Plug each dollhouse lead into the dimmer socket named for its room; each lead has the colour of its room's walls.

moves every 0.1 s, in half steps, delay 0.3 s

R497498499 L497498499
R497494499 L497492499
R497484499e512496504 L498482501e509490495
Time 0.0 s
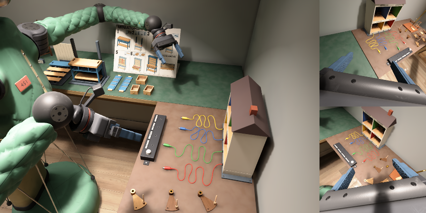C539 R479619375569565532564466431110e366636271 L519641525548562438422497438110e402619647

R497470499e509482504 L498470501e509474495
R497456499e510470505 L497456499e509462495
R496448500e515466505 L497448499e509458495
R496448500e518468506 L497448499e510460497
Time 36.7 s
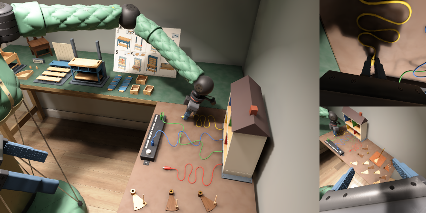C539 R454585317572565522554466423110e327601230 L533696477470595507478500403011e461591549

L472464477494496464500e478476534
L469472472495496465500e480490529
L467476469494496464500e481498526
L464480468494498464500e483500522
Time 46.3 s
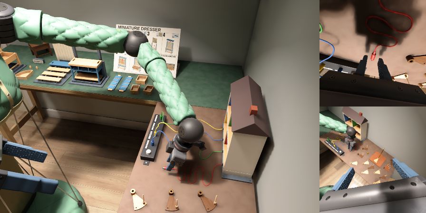C539 R454585317572565522554466423110e328601230 L510695402466594503490500400030e472610509

L499498503500500500470
hold
hold
hold
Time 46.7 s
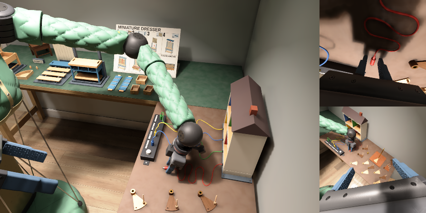C539 R454585317572565522554466423110e328601230 L510699402466594503490500400030e472612508

hold
hold
hold
hold
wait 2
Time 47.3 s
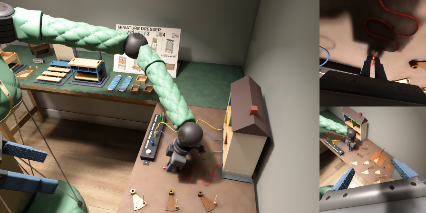C539 R454585317572565522554466423110e328601230 L510699402466594503490500400012e472612508

L498490501
L497478502501500497500
L497458507498500489500
L496444509498500480500
L496436516498500473500
L495436522498498469500e500454539
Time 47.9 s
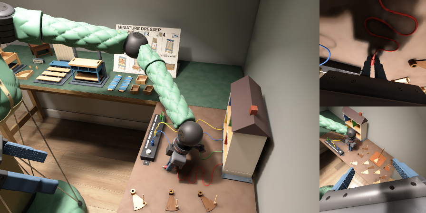C539 R454585316572565522554466423110e328601230 L510697402466594504490500400011e472611509

L494442532497498464500
L493448539497500464500
L490454546497500464500
L488460554497498464500
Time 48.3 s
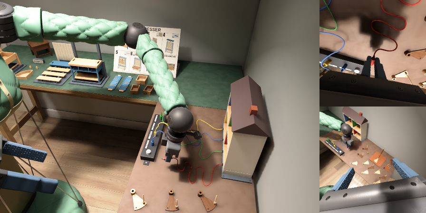C539 R454584317572565522554466423110e328601230 L509685405485599502491501400011e471602519

L489468558497498464500
L488476561499498463500
L488480561499500463500
L489484563497500464500
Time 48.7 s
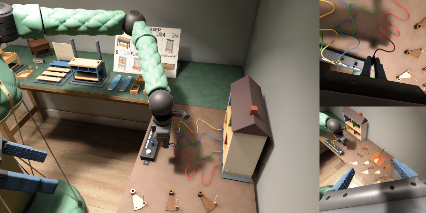C539 R454585317572565522554466423110e328601230 L508675414512599500492501400011e468594534

L487488564497498464500
L489490567498498462500e463502559
L488494566497498464500
L488498566497498464500
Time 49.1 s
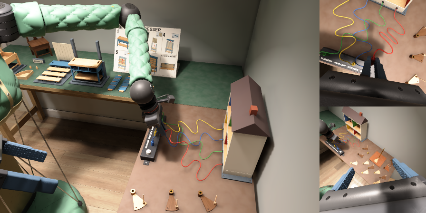C539 R454584317572565522554466423110e328601230 L506671427539592498493501400011e460592549

L487504564497500464500
L489506563498500462500
L488518561498498462500
L491528555498498462500
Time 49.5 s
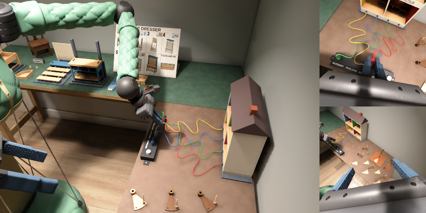C539 R454584317572565522554466423110e328601230 L503670441562578498495501400011e451593563

L494538541498498462500
L494544525497500464500
L497540511498500469500e499544487
L498532504498500473500
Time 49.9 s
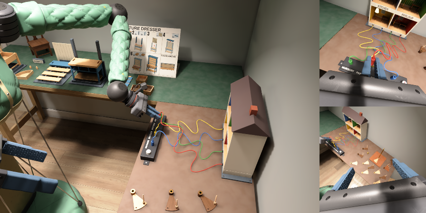C539 R454584317572565522554466423110e327601230 L501674454581558497496501400011e441600573

L498520501499498482500
L497512502
hold
L499498503
